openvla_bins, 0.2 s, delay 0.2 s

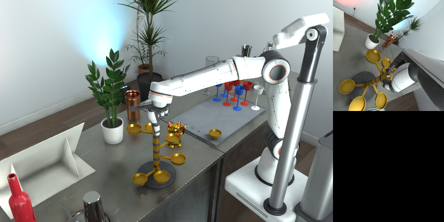R -48 79 1482, 9 83 56, -23 -53 82, 15, tips 21 41 177, 22 89 179, 10 64 89, -15 61 80, -32 59 73. Base. Camera 1115, 0 -85 -53

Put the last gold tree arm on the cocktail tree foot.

128 128 128 128 128 128 52 128 126 128 129 131 129 127 127 135 128 127 131 128 127 130 128 128 128
